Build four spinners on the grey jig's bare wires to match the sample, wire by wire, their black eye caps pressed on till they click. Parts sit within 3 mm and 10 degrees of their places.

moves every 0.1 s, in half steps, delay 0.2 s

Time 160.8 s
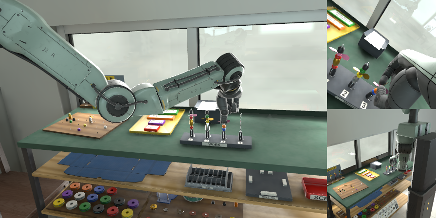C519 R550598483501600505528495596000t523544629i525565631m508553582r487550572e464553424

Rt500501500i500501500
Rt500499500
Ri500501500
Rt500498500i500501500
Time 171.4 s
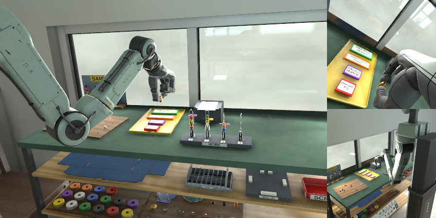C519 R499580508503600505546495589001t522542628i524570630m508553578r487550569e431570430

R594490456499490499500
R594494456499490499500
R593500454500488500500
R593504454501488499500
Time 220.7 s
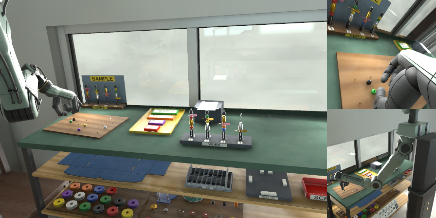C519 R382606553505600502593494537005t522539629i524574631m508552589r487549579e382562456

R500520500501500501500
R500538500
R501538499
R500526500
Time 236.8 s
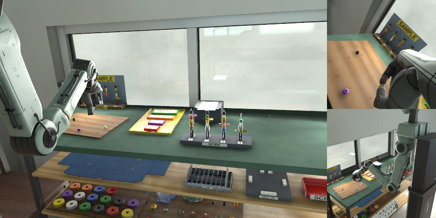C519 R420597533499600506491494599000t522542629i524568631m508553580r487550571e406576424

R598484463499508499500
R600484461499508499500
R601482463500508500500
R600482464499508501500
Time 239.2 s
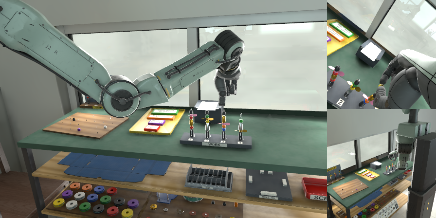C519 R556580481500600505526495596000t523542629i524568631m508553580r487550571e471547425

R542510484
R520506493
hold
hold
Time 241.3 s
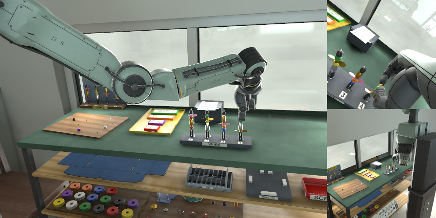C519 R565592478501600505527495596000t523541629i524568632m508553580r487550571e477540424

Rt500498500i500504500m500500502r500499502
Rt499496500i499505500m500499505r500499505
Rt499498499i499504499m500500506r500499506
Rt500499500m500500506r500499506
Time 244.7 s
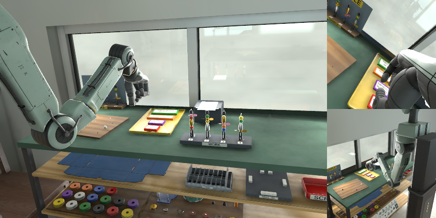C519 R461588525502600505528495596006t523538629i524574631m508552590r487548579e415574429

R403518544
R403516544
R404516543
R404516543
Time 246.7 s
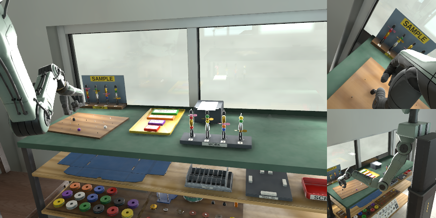C519 R384606561502600505528494596006t523538629i524574631m508552590r487548579e394569444

R499538499501500501500
R500526500
R500516500
R500508500500500500500
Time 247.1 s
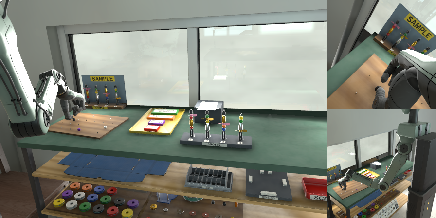C519 R384613560501600505528495596006t523538629i524574631m508552590r487548579e394570443

R500504500
hold
hold
Rt499501500i500499500
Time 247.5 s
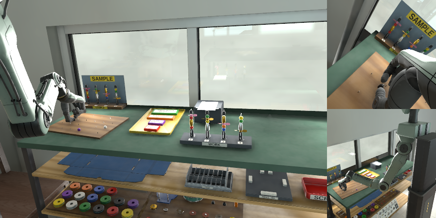C519 R384615560501600505528495596006t523538629i524574631m508552590r487548579e394570443

Rt500505500i501495500
hold
Ri500495500
Rt500503500i501495500
Ri500498500
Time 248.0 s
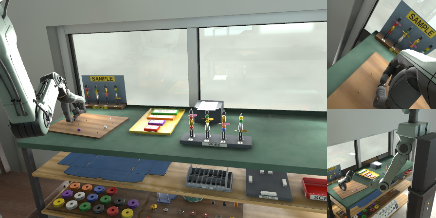C519 R384615560501600505528494596000t523543629i524569631m508552590r487548579e394570443

Rt500500499i500499499m500500499
Rt500501498i500498498m500500496r500500497
Rr500500496
Rt500503499i500496499m500500496
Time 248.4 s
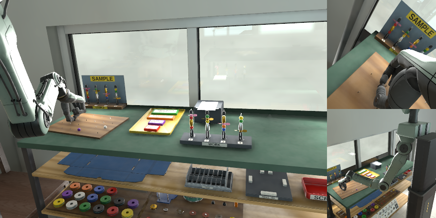C519 R384615560501600505528494596000t522542629i524568631m508552588r487548579e394570443

Rm500500496r500500497
Rm500500496r500500497
Ri500497499m500500496r500501497
R500498500m500500498
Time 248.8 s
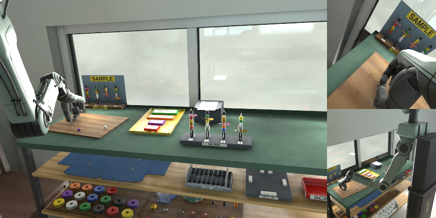C519 R384615560501600505528494596000t522543629i524568631m508553583r487549574e394570443

R500484500
R501464499m500500501
R509446495r500500501
R522438491
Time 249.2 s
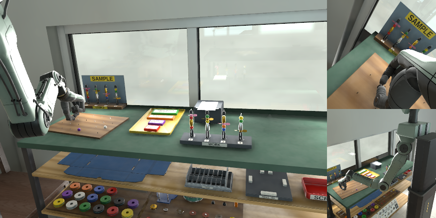C519 R384611560501600506528494596000t522543629i524567631m508553581r487549572e394570443

R551446479
R577458466
R593472457
R599482454
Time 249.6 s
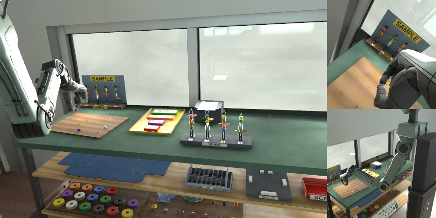C519 R395599556501600506528494596000t522543629i524567631m508553582r487549573e397571441

R597486456t501503499i501497498r500500499
R596486457m500500499
R597486456
R597486456r500501499
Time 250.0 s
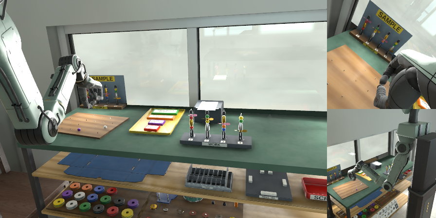C519 R416595546501600506528494596000t523543629i525567631m508553582r487549572e404574433

R597486456
R597484456
R597486456
R596486457
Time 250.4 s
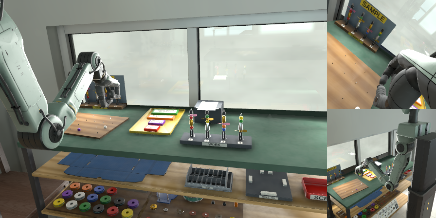C519 R439592535501600506528494596000t523543629i525567631m508553581r487550572e409574429

R597486456
R597486456
R599484457
R596484457
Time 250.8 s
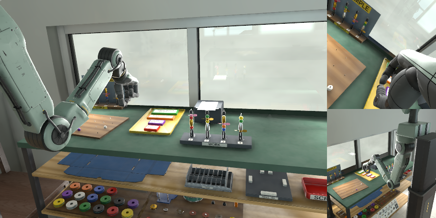C519 R460588525501600506528494596000t523543629i525567631m508553581r487550572e416574428

R596486457
R597484456
R597484456
R597484456
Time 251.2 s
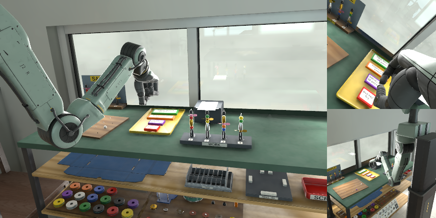C519 R482585515501600506528494596000t523543629i525567631m508553581r487550572e425572429

R597486456
R597486456
R596484457
R597484456
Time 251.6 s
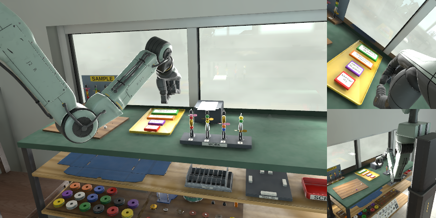C519 R504582505501600506527495596000t523543629i525567631m508553581r487550572e438567430

R597488456
R597490456
R597494456
R597500456
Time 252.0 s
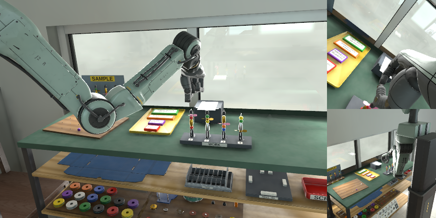C519 R526579496500600505527495596000t523543629i525567631m508553581r487550572e452560429

R597504456
R597504456
R593506457
R587508459
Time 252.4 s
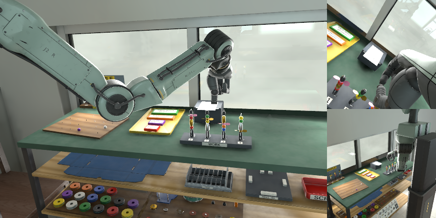C519 R548580485500600505527495596000t523543629i525567631m508553581r487550572e467550426

R568508468
R545508481
R522506491
hold
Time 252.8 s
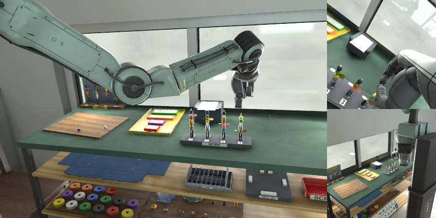C519 R564582478500600505527495596000t523543629i525567631m508553581r487550572e478540424

hold
hold
Rm500500501r500499501
hold
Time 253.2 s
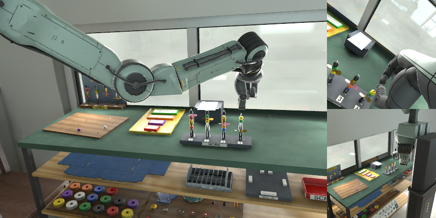C519 R564582478501600505528495596000t523543629i525567631m508553581r487550572e478540424

R501504501
R501516501
R503520500
R503518500
R500512500
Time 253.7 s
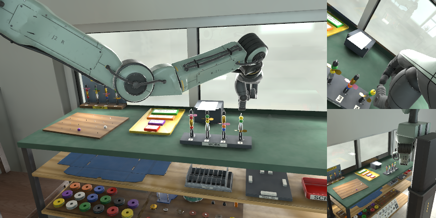C519 R565584478501600505528495596000t523543629i525567631m508552582r487549572e478539424

R497510500
R500508500
R500506500
R500504500
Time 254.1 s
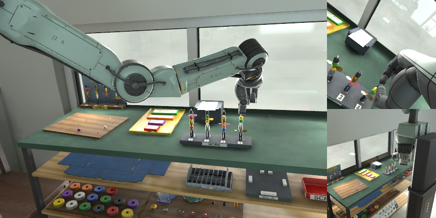C519 R565587478501600505528495596000t523543629i525567631m508552582r487549572e478540424

hold
hold
hold
R500502500t500505498i500496498
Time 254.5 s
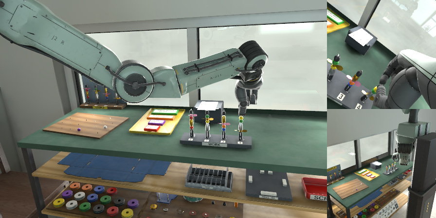C519 R565588478501600505528495596000t523543629i525567631m508552582r487549572e478540424

R500506500i500495498m500501497r500501498
R500508500m500500497r500501497
R500512500t501507497i501494497m500500496
R500514500i501493496m500501497r500501497
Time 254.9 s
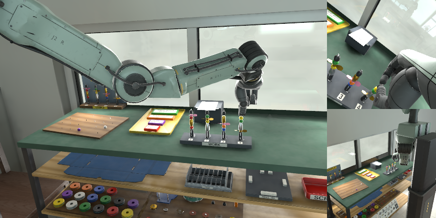C519 R565588478501600505528494596000t523543629i524567631m509553579r487550571e478540424

R500514500t501509496i501492496
Rt501510496i502491495
R500506500i502490495m500500499
R500502500t501511495
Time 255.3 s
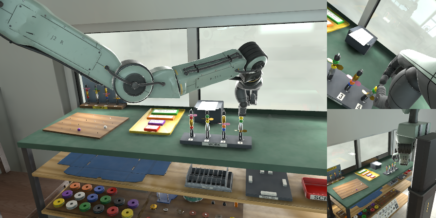C519 R565588478502600505528494596000t523543629i525567631m508554577r487551568e478540424

R500498500
R500496500
Rt501509496i502491495
Rt501506497i501494496r499501499
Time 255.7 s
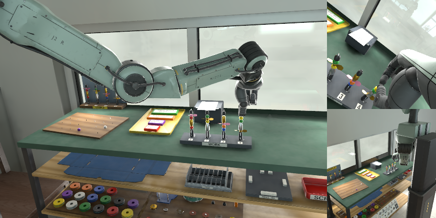C519 R565588478501600505528495596000t523543629i525567631m509554576r487551568e478540424

Rt501507497i501493496
Rt501508496i501492495
Rt501507497i501493496
Rt500502499i500498499
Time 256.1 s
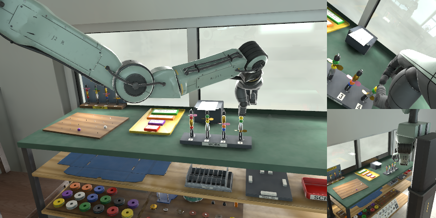C519 R565588478501600505528495596000t523543629i524567631m509554576r486552567e478540424

Rt500499500i500501500
hold
Rt500498500i500502500
Rt500497500i500504500m500499504r501498504
Rt499495500i499506500m500499507r501497507
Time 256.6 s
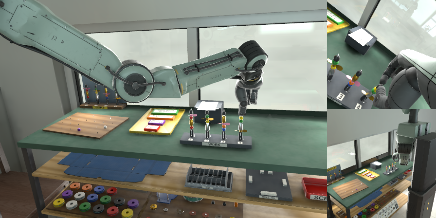C519 R565588478501600505528495596000t523542629i524568631m509554576r486552567e478540424

Rt499497499m500500507r501497509
Rm499500507r500498507
Rm499500507r500499505
R499496501i500500499m500500503r500500503
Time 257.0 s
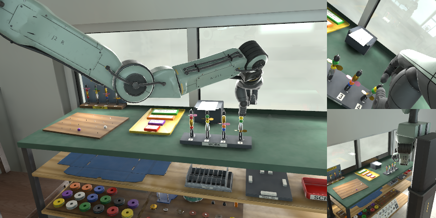C519 R565588478501600505528495596006t522538628i524574631m508553585r487548577e478540424

R499482501m500500503r500500502
R500462497t500499500i500501499
R502438487t500496500i499505500
R507424475t500492501i499508500m500500501
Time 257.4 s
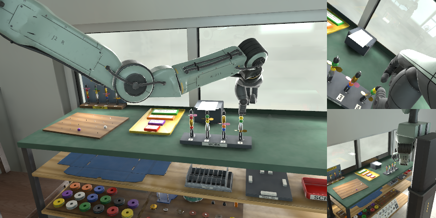C519 R565584478501600505528495596006t522538628i524574630m508553589r487548579e478539424

R514424455t500490501i499510500
R515432441t500490501i499511500
R513448448t500491502i499509502
R510468464
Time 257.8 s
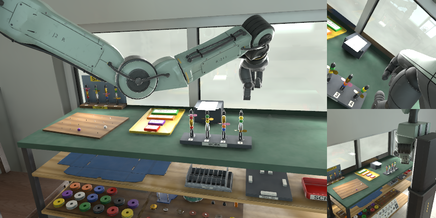C519 R567567469502600505528494596022t522527629i522586630m508553589r487548579e482536420

R504484483
hold
hold
R500500500
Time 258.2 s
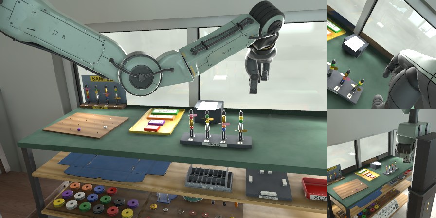C519 R568563464501600505528495596030t522522631i522591632m508553589r487548579e484534418

hold
hold
hold
hold
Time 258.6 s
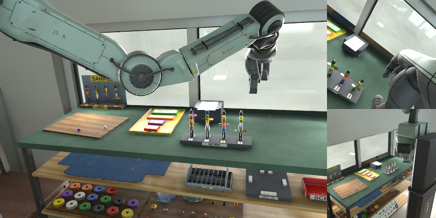C519 R569563464501600505528495596031t522522631i522591632m508553589r487548579e484534418

hold
hold
hold
hold
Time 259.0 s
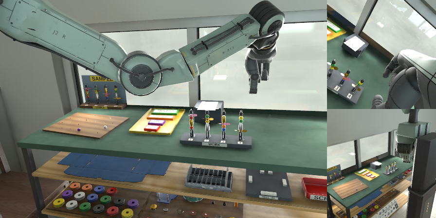C519 R569563464501600505528495596031t522522631i522591632m508553589r487548579e484534418

done
